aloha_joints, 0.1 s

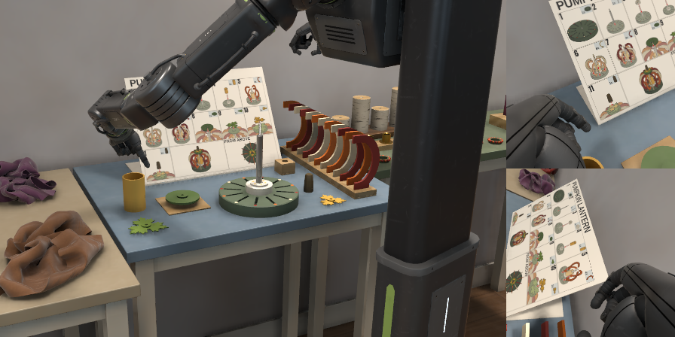R joints 88 64 -105 87 101 -37 -19, 573 -326 1112, 0 0 -100, 82 58 0, 15, tips 14 20 91, 15 59 92, 6 37 62, -8 34 55, -18 33 50. L joints 29 38 -38 64 86 -45 -19, 554 242 931, -14 -43 -89, -95 31 0, 45, tips 13 0 105, 13 -79 106, 6 -36 63, -8 -34 55, -18 -33 50. Torso joints 929. Base. Camera -771 1034 1472, 71 -61 -35, -65 -76 1
[0.499, 0.663, -0.659, 1.125, 1.509, -0.777, -0.334, 0.56, 0.013, 0.000, 0.105, 0.013, -0.079, 0.106, 0.006, -0.036, 0.063, -0.008, -0.034, 0.055, -0.018, -0.033, 0.050, 1.528, 1.117, -1.826, 1.516, 1.771, -0.649, -0.336, 0.19, 0.014, 0.020, 0.091, 0.015, 0.059, 0.092, 0.006, 0.037, 0.062, -0.008, 0.034, 0.055, -0.018, 0.033, 0.050, 0.929, 0.000, 0.000, 0.000]

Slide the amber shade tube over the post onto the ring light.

[0.522, 0.637, -0.632, 1.014, 1.535, -0.766, -0.412, 0.57, 0.013, 0.000, 0.105, 0.013, -0.079, 0.106, 0.006, -0.036, 0.063, -0.009, -0.034, 0.055, -0.018, -0.033, 0.051, 1.528, 1.117, -1.826, 1.515, 1.772, -0.650, -0.337, 0.19, 0.013, 0.020, 0.091, 0.015, 0.058, 0.092, 0.006, 0.037, 0.062, -0.008, 0.034, 0.054, -0.018, 0.033, 0.050, 0.929, 0.000, 0.000, 0.000]
